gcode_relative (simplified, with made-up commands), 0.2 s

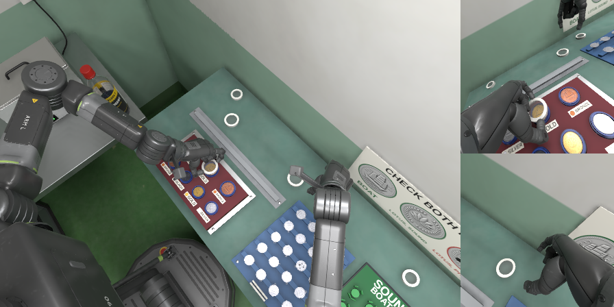R 644 -113 82, -4 24 -97, 99 16 0, 48, tips 15 4 124, 15 90 124, 6 43 74, -10 40 66, -21 39 59. L 441 139 35, -3 -25 -97, -100 10 0, 29, tips 17 -17 107, 16 -78 108, 6 -44 67, -10 -41 60, -22 -40 55. Base. Camera 337 -203 911, 19 35 -92, 76 -64 -9

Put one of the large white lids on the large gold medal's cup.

T2 G91 G1 X-0.3 Y0.7 Z-10.1 A0.0 B0.0 C0.0 S14.7
